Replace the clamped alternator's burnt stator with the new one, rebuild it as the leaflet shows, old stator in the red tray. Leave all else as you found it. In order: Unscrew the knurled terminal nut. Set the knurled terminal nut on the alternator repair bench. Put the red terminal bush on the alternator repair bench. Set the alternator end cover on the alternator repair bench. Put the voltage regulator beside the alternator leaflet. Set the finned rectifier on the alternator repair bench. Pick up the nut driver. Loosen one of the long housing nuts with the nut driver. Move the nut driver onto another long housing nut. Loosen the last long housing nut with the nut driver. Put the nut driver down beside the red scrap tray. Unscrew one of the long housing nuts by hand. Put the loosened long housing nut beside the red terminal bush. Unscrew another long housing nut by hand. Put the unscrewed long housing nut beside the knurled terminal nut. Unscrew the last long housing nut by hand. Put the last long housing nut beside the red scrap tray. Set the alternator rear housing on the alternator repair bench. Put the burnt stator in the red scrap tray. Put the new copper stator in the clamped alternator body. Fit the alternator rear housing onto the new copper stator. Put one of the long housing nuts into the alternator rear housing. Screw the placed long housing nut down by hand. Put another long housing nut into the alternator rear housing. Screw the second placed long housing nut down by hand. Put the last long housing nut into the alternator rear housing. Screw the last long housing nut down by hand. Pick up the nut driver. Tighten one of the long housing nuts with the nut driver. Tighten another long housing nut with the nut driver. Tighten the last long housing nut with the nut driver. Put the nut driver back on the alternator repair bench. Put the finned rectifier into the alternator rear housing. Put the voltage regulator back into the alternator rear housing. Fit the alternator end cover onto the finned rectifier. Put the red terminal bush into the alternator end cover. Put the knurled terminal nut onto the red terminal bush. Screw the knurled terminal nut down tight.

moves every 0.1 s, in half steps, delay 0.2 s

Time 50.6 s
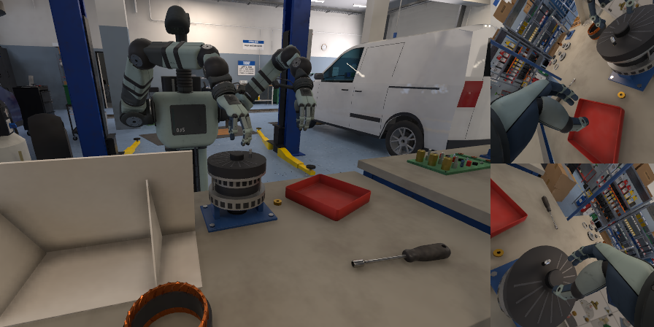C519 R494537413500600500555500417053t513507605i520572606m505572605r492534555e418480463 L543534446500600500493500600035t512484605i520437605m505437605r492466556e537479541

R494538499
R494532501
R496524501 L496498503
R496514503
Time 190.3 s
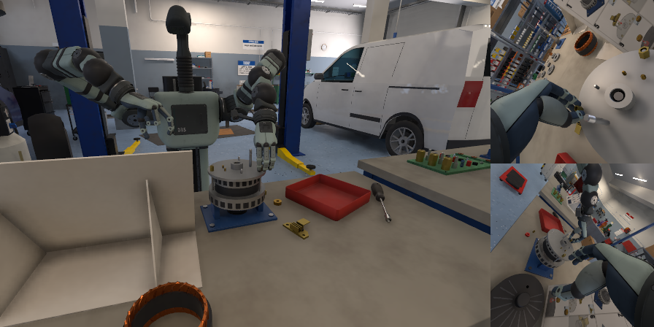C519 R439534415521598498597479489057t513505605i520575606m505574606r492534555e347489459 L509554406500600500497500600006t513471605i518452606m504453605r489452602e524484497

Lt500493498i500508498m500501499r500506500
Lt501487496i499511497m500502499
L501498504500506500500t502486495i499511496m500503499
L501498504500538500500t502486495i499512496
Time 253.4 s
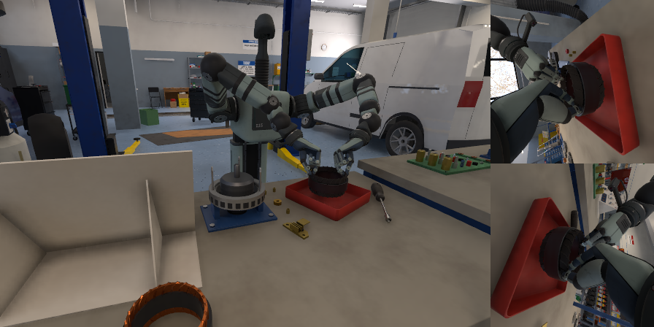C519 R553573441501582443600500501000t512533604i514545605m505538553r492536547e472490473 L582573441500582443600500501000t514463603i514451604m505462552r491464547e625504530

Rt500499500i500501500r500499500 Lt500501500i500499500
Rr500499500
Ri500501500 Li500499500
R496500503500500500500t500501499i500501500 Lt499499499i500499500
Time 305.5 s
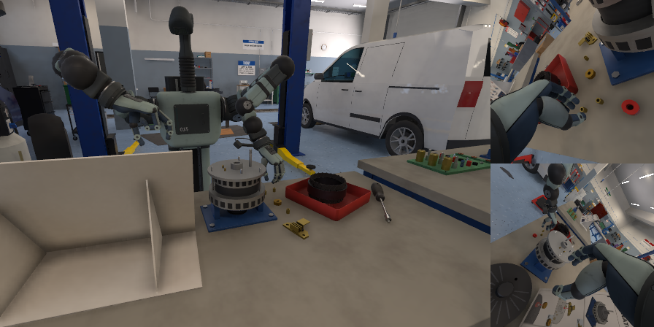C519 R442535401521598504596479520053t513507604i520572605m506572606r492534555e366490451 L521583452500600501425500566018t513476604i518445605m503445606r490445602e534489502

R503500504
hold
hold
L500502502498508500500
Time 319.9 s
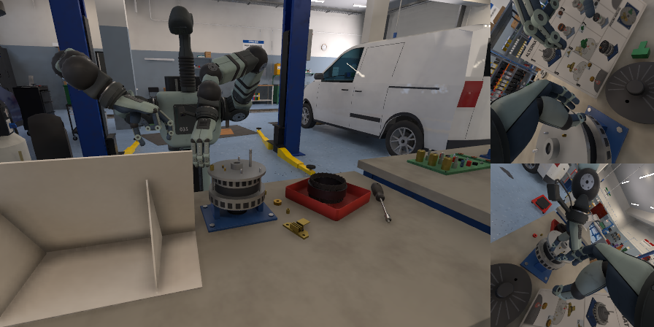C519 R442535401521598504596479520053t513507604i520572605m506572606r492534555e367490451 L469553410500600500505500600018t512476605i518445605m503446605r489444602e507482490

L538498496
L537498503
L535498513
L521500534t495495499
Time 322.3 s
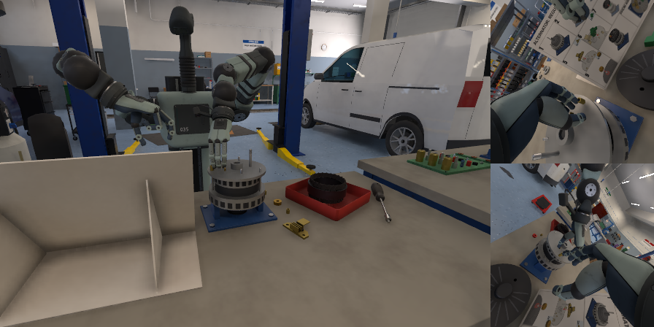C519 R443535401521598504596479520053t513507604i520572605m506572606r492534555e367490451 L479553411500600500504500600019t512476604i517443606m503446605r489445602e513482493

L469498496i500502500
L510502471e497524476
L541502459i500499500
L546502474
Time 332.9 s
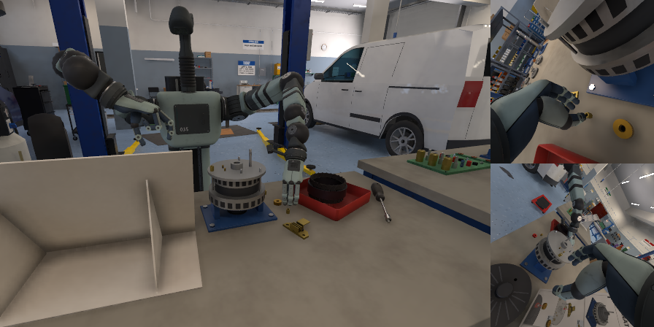C519 R442535401521598504596479520053t513507604i520572605m506572606r492534555e366490451 L530583414499600500522500597018t512476605i517445606m503446606r489445602e543503501

hold
hold
L500502502500508500500
L501506504500518500500
L503510504500528500500
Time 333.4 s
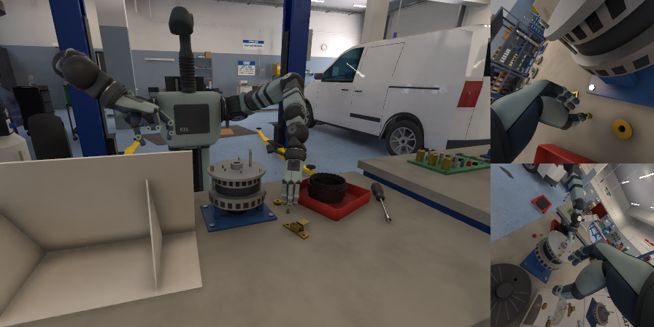C519 R442535401521598504596479520053t513507604i520572605m506572606r492534555e367490451 L529583414499600500523500597018t512476605i517445606m503446606r489445602e544504502

L503510505500534500500
L503512505500538500500
L503514505498536500500
L503514504498530500500
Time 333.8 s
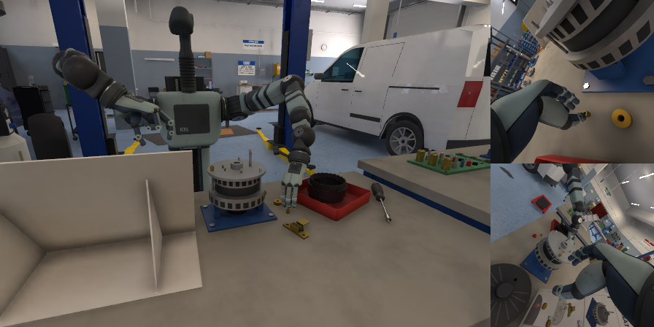C519 R442535401521598504596479520053t513507604i520572605m506572606r492534555e367490451 L530585414499600501543500590018t512476605i517445606m503446606r489445602e544506501

L503516504500520498500
L500522502500510498500
L498524502500504500500
L498516502
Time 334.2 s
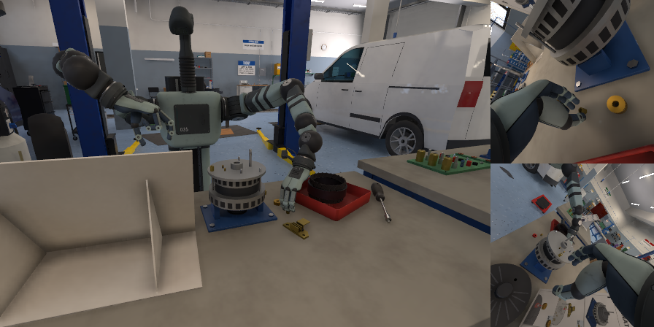C519 R442535401521598504596479520053t513507604i520572605m506572606r492534555e367490451 L531589415500600500559500581018t512476605i517445606m503446606r489445602e543509498

hold
hold
Lt500498500i500503500m500502500r500502500
Lt500495500i500506500m500506500r500505500
Lt500495500i500506500r500505500
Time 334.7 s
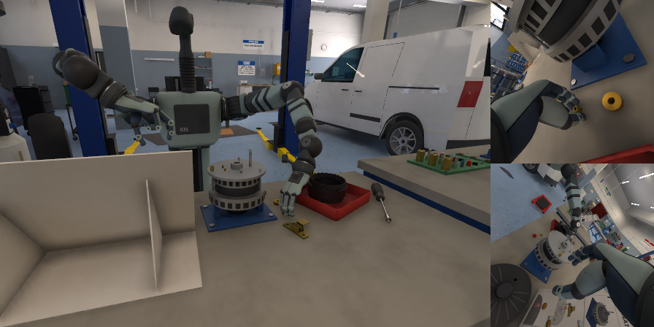C519 R442535401521598504596479520053t513507604i520572605m506572606r492534555e366490451 L531592415499600500560500580018t512476605i517445606m503446606r489445602e543511497

Lt500495500i500507500m500506500r500505500
Lt500495500i500507500m500506500r500505500
Li500507500m500506500r500505500
Lt501497499i500504498m500501499r500507500
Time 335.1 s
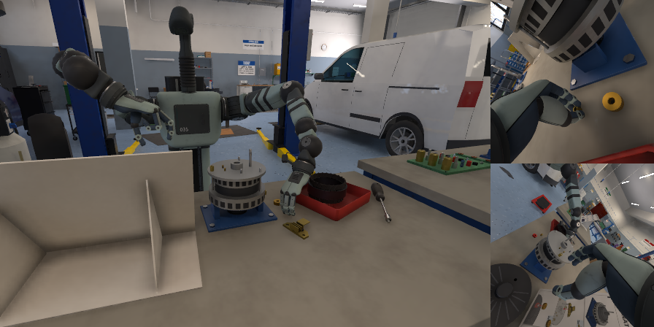C519 R442535401521598504596479520053t513507604i520572605m506572606r492534555e366490451 L531592415499600500560500580006t512471605i518452606m503452606r489451602e543511497

Lt501492497i500504498m501501498r500506500
Lt501489496i499504498
Lm500502498
Li499506498m500504498r500502500
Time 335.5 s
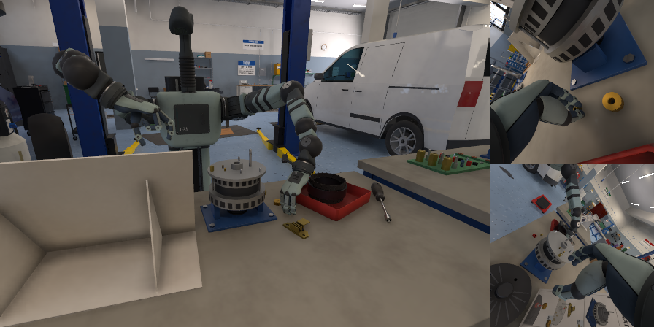C519 R442535401521598504596479520053t513507604i520572605m506572606r492534555e366490451 L531592415499600500560500580003t512470605i518455606m503454606r489458603e543511497

Li500507498
hold
L500496502
L500482502
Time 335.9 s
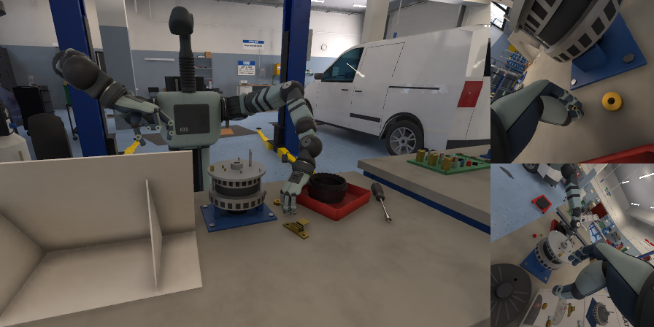C519 R442535401521598504596479520053t513507604i520572605m506572606r492534555e366490451 L531592415499600500560500580002t512468604i518454606m503453605r489461603e543511497

L498464500500498500500
L492446500500488500500
L487434497500478500500
L483428495500470500500
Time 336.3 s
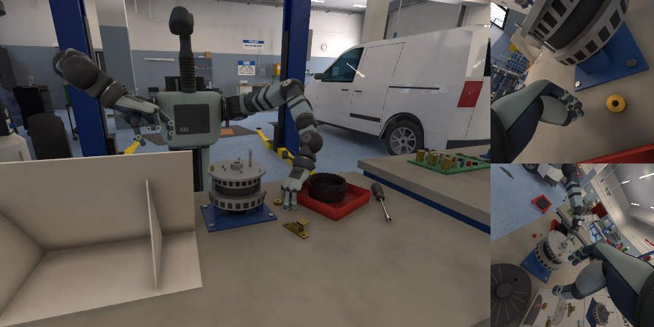C519 R442535401521598504596479520053t513507604i520572605m506572606r492534555e366490451 L531589415499600500559500580002t512468604i518455606m503453605r489461603e543509498

L480428494500466500500e493464514
L480428494500464500500
L480428494500464500500
L478428492500464500500
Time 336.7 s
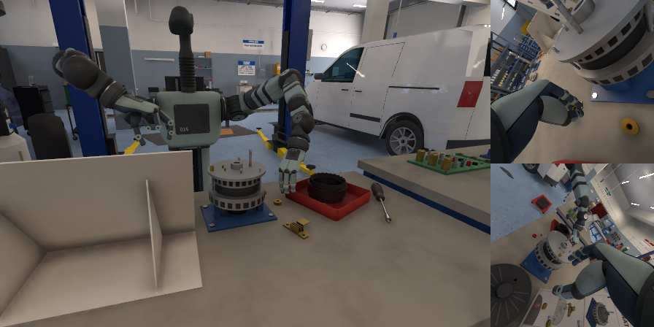C519 R442535401521598504596479520053t513507604i520572605m506572606r492534555e366490451 L528575413499600500542500591002t512468604i518455606m503453605r489461602e542500502

R498498502 L476430493500464500500
L476434493502464500500
L474438491500464500500
L471444488500462500500
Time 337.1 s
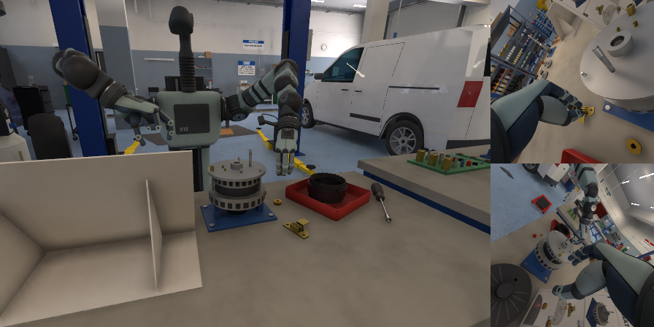C519 R442535401521598504596479520053t513507604i520572605m506572606r492534555e366490451 L523558411499600500514500599002t512468604i518455606m503453605r489461602e538492503

L465452487500464500500
L458466482500466500500
L453484481500468500500
L458496484500476500500
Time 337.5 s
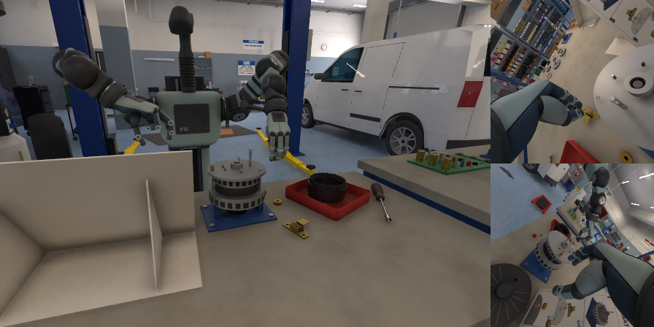C519 R442535401521598504596479520053t513507604i520572605m506572606r492534555e367490451 L516547408499600500487500599002t512468604i518455606m503453605r489461602e528484501

L469500490500484500500
L485500497500490500500
hold
hold
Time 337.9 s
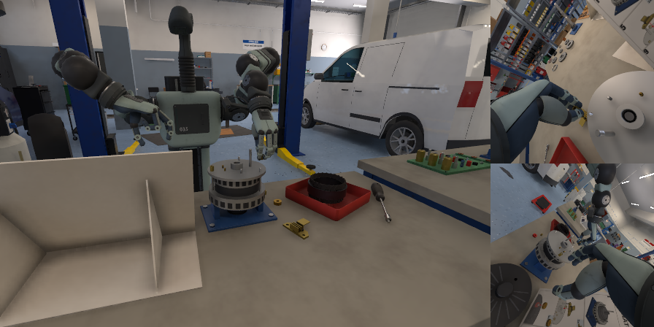C519 R442535401521598504596479520053t513507604i520572605m506572606r492534555e367490451 L508546405499600500471500596002t512468604i518455606m503453605r489461602e519483495

hold
Lt502492498
hold
hold
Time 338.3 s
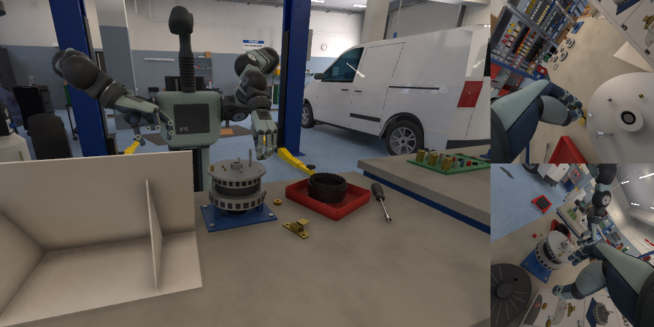C519 R442535401521598504596479520053t513507604i520572605m506572606r492534555e366490451 L508546405499600500470500595002t512468604i518455606m503453605r489461602e518483495

L503500504
hold
hold
hold
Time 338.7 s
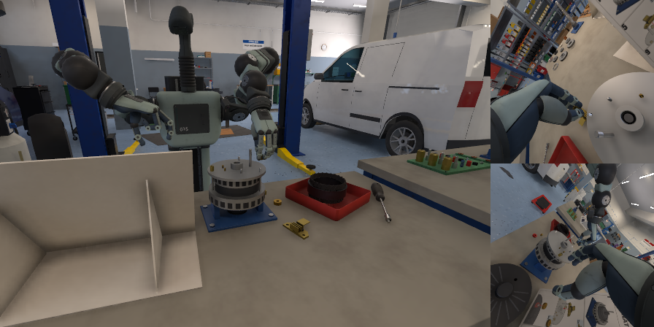C519 R442535401521598504596479520053t513507604i520572605m506572606r492534555e366490451 L509547405500600500470500596002t513469605i518455606m503454605r489461603e518483495

L499512504
L499526506
L500530508
L501526506
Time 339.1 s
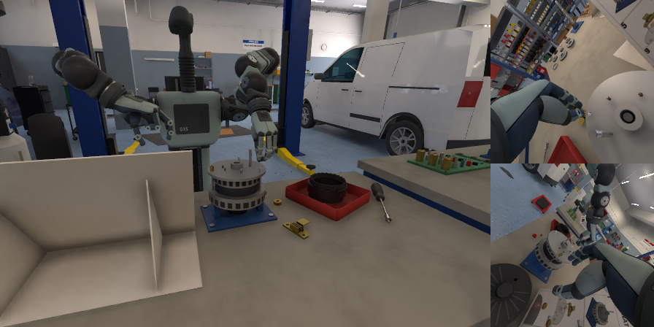C519 R442535401521598504596479520053t513507604i520572605m506572606r492534555e366490451 L509548405500600500470500596002t513469605i518455606m503454605r489461602e518483495

L501522504
L501518504
hold
Li499507497m500503499
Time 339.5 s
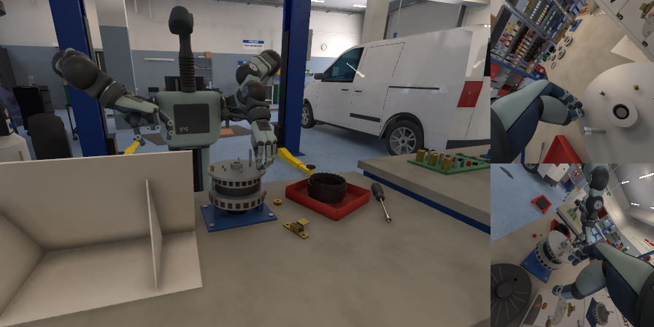C519 R442535401521598504596479520053t513507604i520572605m506572606r492534555e366490451 L509554406500600500470500596002t513469605i518455606m503454605r489461603e520485494

hold
hold
L500500502500542500500t501491497
L500500502500584500500t501490496m501503499e557526519
L503498504498602500500
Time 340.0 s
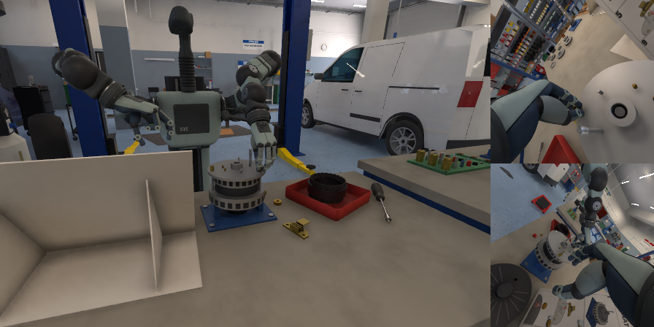C519 R442535401521598504596479520053t513507604i520572605m506572606r492534555e366490451 L508555406500600500473499596001t513469605i518456605m503454605r489461602e520485494

L503498504498602500500t502489496i499507497
L500498502498602498500t502487496i498508497m500504499
L500498502498596498500t501490497i499507498m500503499
L500498502500562498500t500497499i500502499m500501499
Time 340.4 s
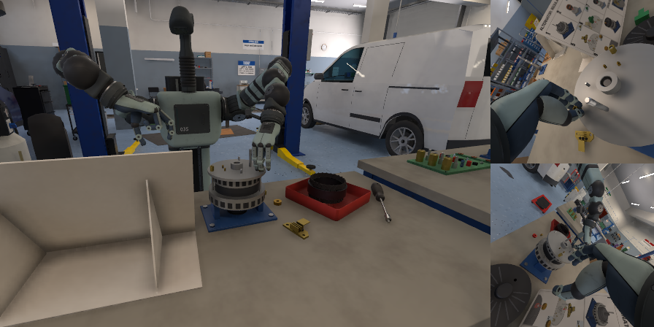C519 R442535401521598504596479520053t513507604i520572605m506572606r492534555e367490451 L509555406499600501535500594001t513468604i519455606m503454605r489461602e530490497

L500498502500524500500t499500500i501500500m500499500
Lt499501500m500498500r500499500
Li500499499r500498500
Lt499501499i500499499m500498500
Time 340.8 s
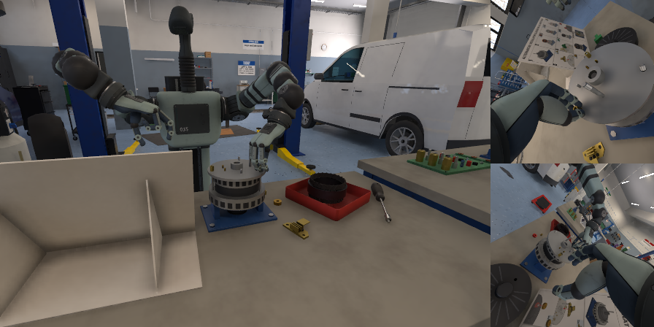C519 R442535401521598504596479520053t513507604i520572605m506572606r492534555e367490451 L509555406499600500573500568003t514470605i519454606m503454605r489461602e529494493

Lt499503500i500497500m501496500r500496500
Lt499507500i500491500m501492500r500492500
Lt500508500i499490500m500492500r500491499
Lt500505500i499493500m500495500r500490500
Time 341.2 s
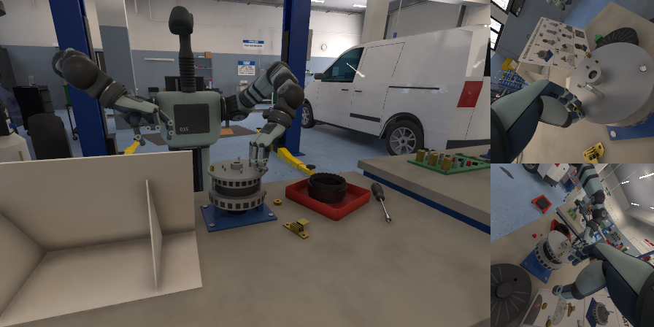C519 R442535401521598504596479520053t513507604i520572605m506572606r492534555e366490451 L509555406499600500573500568008t513472604i519452606m504450605r489458602e529494493

Lt500501500r500490500
Lr500493500
Lt500498500i500502500m500502500r500498500
L501498504500496500500
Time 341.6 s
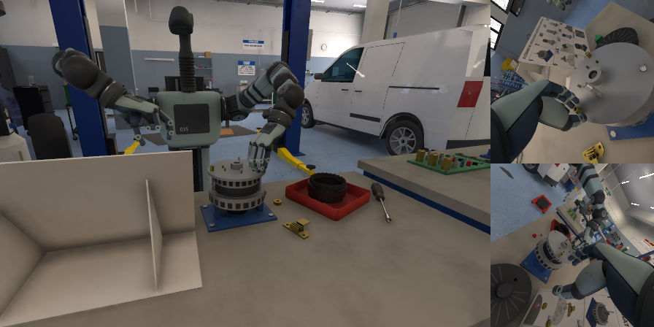C519 R442535401521598504596479520053t513507604i520572605m506572606r492534555e366490451 L509555406499600500573500568021t513478605i518443606m504444605r489445602e529494493

L503496505500492500500
L511496512500492500500
L514498520
L501498526
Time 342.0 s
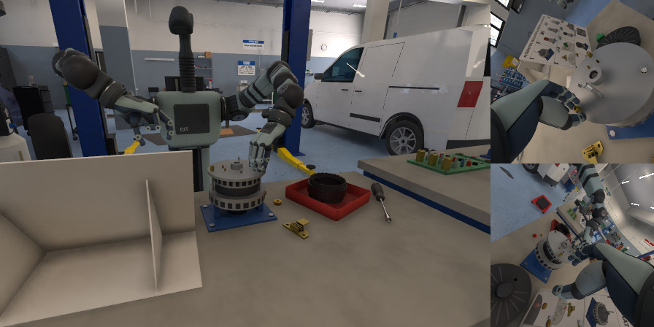C519 R442535401521598504596479520053t513507604i520572605m506572606r492534555e366490451 L509554406499600500571500571018t513476605i518445605m504446605r489445602e529494493

L484498530
L473500536i499502499
L472500530m501507498
L480500494m500505498
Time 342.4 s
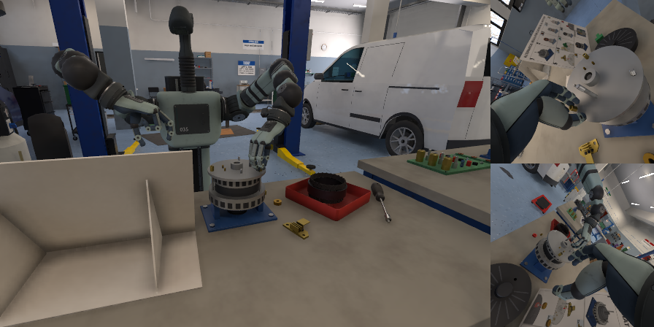C519 R442535400521598504596479520053t513507604i520572605m506572606r492534555e366490451 L508554410499600500570500572021t513476605i518445606m503440607r489444602e532492497

L493498455m500501499r502506499
L508500447r501504499
L517502464r500501500
L524500477
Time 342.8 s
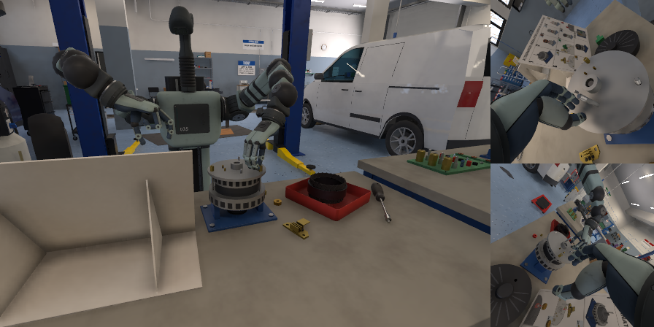C519 R442534401521598504596479520053t513507604i520572605m506572606r492534555e366490451 L506554407499600500570500572017t513476605i517446605m504446605r490444602e530492495

L527498484t496498499
L531498504t495496499
L532500528
L512496538t500499500
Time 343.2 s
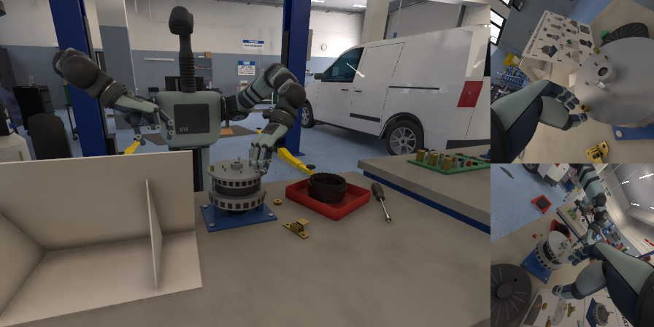C519 R442535401521598504596479520053t513507604i520572605m506572606r492534555e367490451 L510554402499600500570500572019t514478605i517446605m504446605r489445602e526496490

L487498537t501500500
L470498533
L459500537
L458498543i502509499e511494516
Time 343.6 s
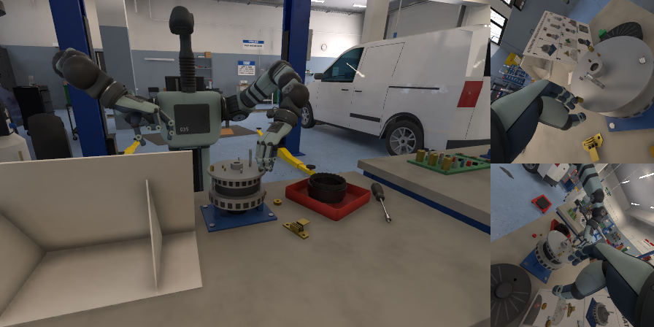C519 R443535400521598504596479520053t513507604i520572605m506572606r492534555e366490451 L513554407500600499569501573020t513476604i515440606m504446605r489445602e531493495

L461498539i501508499m501503500
L479498496i501502500m501506499
L493500455i500499500
L509502445m501500500r501504499
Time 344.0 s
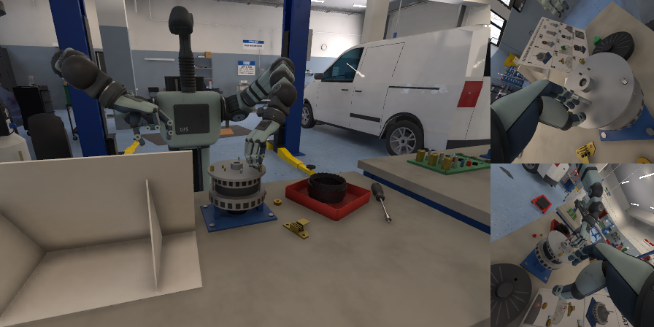C519 R442535401521598504596479520053t513507604i520572605m506572606r492534555e366490451 L506554412500600500570501572018t513476604i517446605m503444605r488439604e533491499

L519504461m500499500r500501500
L524500477
L527496484t495498500r500499500
L529498504t495495499
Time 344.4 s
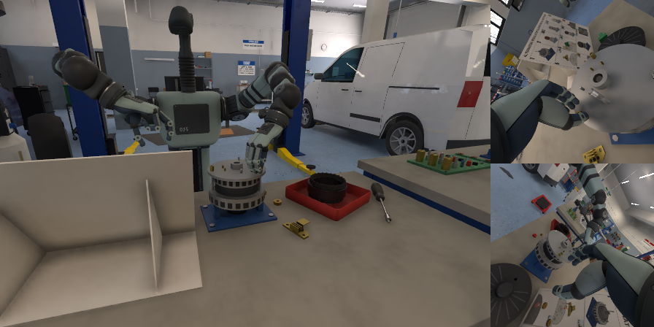C519 R442535400521598504596479520053t513507604i520572605m506572606r492534555e367490451 L507554404499600501570500571020t517478605i517446605m504446605r490446602e528495491

L530500528t498498500
L512498538t500499500
L487496537t501500500
L472498534
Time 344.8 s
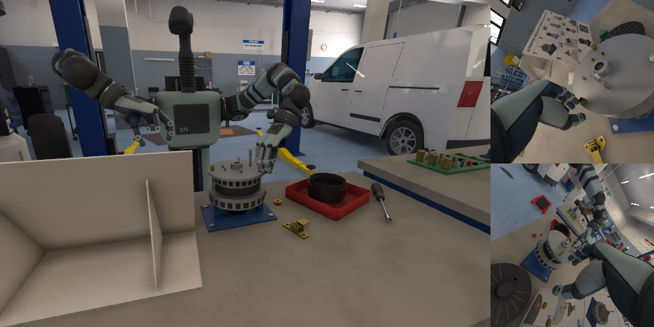C519 R442535400521598504596479520053t513507604i520572605m506572606r492534555e367490451 L514554405499600500570500572018t512476604i517446605m503445605r490445602e529495492

L461500537
L461498541i502510499
L466498534i501505499m501506498
L480500494i501501500m501506498
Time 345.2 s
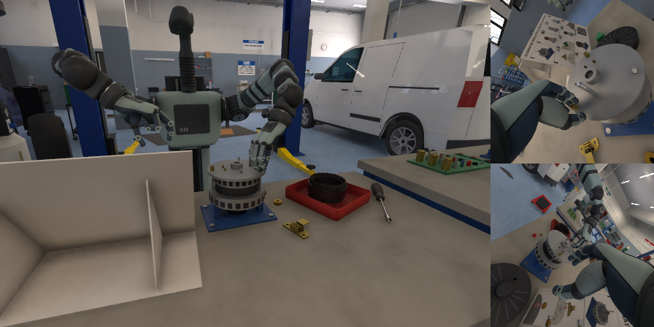C519 R442535400521598504596479520053t513507604i520572605m506572606r492534555e366490451 L510554409500600500569501572022t513476604i517442606m502440607r490445602e532492497

L494500452i500499500m500502500r501506499
L507502445r500504499
L515502464m500499500r500501500
L514498487m500499500
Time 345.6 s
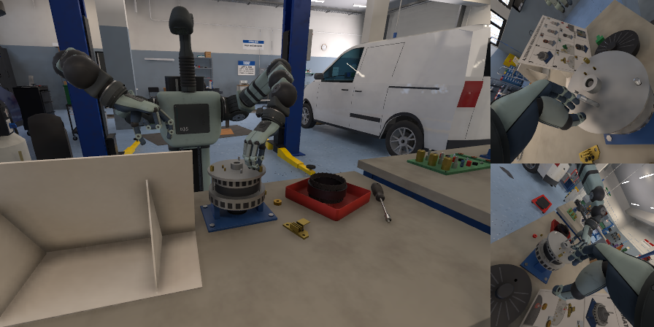C519 R442535401521598504596479520053t513507604i520572605m506572606r492534555e366490451 L505554407499600500570500572017t513475604i518446605m503446605r490445602e530492495

L508496498t495498500r500499500
hold
Lt494496499
Lt495495499
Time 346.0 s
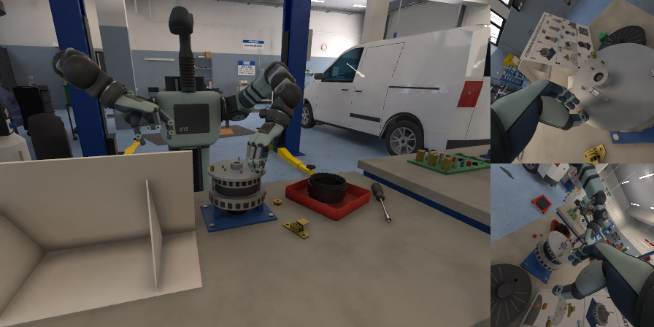C519 R442535401521598504596479520053t513507604i520572605m506572606r492534555e366490451 L507554404499600501570500572021t516479605i518446605m503445605r489445602e527495491

Lt496494498
L500498502t497494498
L509498494t499494498
L518498488t500494499
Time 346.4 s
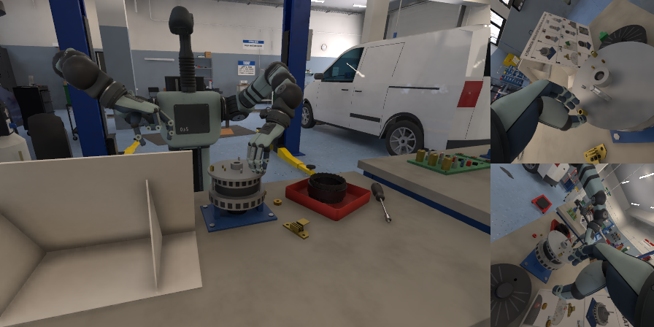C519 R442535401521598504596479520053t513507604i520572605m506572606r492534555e367490451 L508554403499600501570500572021t511479605i518446605m503445605r489445602e527495491

L528500507t502497500
L533498530t502502501
L514496540t502503501
L487498535
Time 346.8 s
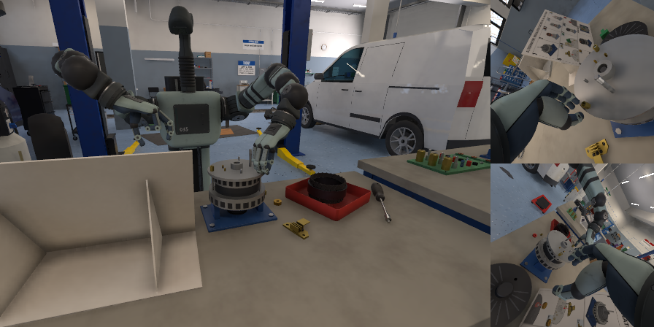C519 R442535400521598504596479520053t513507604i520572605m506572606r492534555e366490451 L512554403499600501570500572015t511473604i518446605m503445605r489445602e527496490

L470500533
L457500537t501501500
L456498544i502508499e511494516
L461498537i501508499
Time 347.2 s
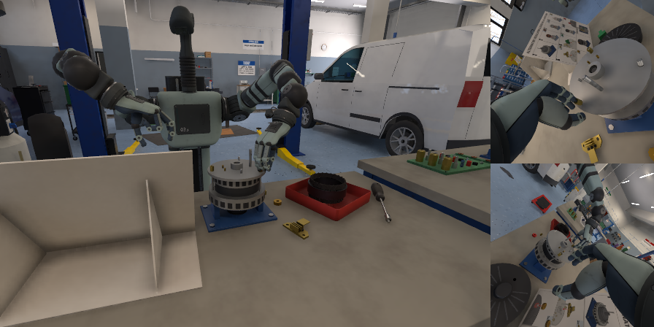C519 R443535400521598504596479520053t513507604i520572605m506572606r492534555e366490451 L511554408499600500569501572021t512475604i516438606m503445605r489445602e531492496

L479500496i501502500m501506498
L496504452r501503500
L509504443i500498500m500501500
L517502462
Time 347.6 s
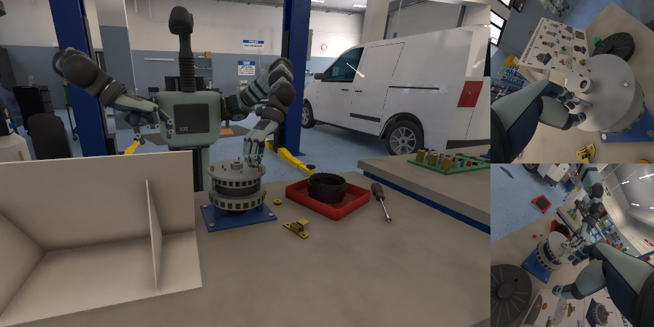C519 R442534402521598504596479520053t513507604i520572605m506572606r492534555e366490451 L505554411500600500570500572017t513476604i518447605m503445605r489444602e532491498

L522498479
L528494486t496497499
L531498504t495495499
L532500526t498498500
